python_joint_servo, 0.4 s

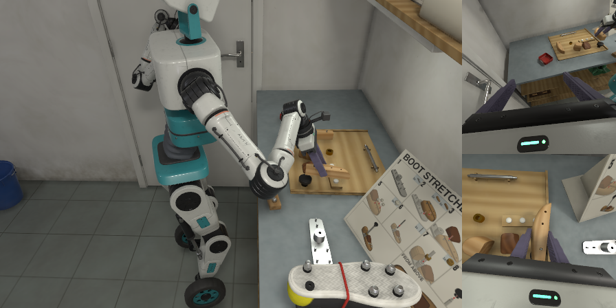R joints 35 54 -47 126 -145 98 80, 454 -302 88, 42 -22 -88, -46 -89 0, 41. L joints -40 28 108 143 -56 101 -20, 204 377 321, 74 -32 -59, -41 -91 -2, 128. Torso joints 390. Base. Camera -71 -1086 843, 19 78 -60, 97 -26 -4
right.servo_j([0.615, 0.949, -0.825, 2.199, -2.531, 1.709, 1.395])
right.gripper.move(0.041)
left.servo_j([-0.703, 0.482, 1.891, 2.504, -0.982, 1.766, -0.343])
left.gripper.move(0.128)
torso.move(0.390)
base.move(0.000, 0.000, 0.000)

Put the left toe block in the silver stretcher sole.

right.servo_j([0.501, 1.087, -0.729, 2.260, -2.490, 1.772, 1.641])
right.gripper.move(0.001)
left.servo_j([-0.703, 0.482, 1.890, 2.504, -0.983, 1.766, -0.343])
